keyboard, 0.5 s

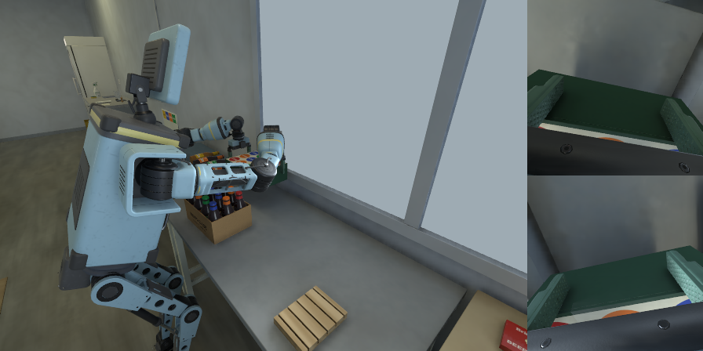R 30 505 1095, 1 100 -1, -79 1 -61, 110. L -149 508 1326, 1 100 0, 79 -1 61, 110. Base. Camera 1444, -1 42 91, 100 3 0

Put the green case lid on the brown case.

R> a51 r68 s71 q1 x1 L> a53 r69 s75 q1
